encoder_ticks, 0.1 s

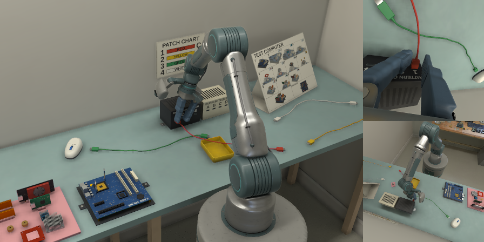R joints 1 39 92 20 53 -25, 616 59 894, -5 27 -96, -19 94 28, 27. Torso joints 137. Base. Camera -842 513 1909, 79 -25 -56, -29 -96 2
2057,2492,3098,2273,2654,1765,27,137,0,0,2048

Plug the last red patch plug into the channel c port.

2064,2439,3148,2268,2609,1820,35,137,0,0,2048
